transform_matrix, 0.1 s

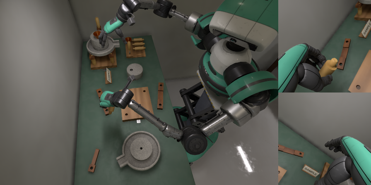R 557 -215 403, -1 0 -100, 100 0 -1, 96, tips 15 -12 123, 21 106 124, 4 106 125, -13 107 122, -28 104 102. L 604 40 246, -11 -18 -98, -82 57 -1, 23, tips 16 -29 124, 20 -68 125, 4 -67 125, -12 -62 121, -28 -66 109. Base. Camera 548 490 976, -10 -55 -83, -98 17 0
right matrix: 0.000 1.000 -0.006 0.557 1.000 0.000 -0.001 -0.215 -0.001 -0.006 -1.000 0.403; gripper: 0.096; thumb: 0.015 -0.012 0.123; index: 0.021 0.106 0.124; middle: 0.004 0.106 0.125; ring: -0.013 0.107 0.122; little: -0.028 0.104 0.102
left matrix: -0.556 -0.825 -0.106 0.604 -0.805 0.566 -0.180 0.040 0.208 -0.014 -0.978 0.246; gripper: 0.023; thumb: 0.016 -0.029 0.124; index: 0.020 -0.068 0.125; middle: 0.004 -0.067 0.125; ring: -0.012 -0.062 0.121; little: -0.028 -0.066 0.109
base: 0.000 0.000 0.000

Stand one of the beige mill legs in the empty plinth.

left matrix: -0.524 -0.839 -0.145 0.599 -0.797 0.543 -0.263 0.037 0.299 -0.022 -0.954 0.235; gripper: 0.008; thumb: 0.018 -0.055 0.114; index: 0.020 -0.051 0.120; middle: 0.005 -0.059 0.122; ring: -0.012 -0.061 0.120
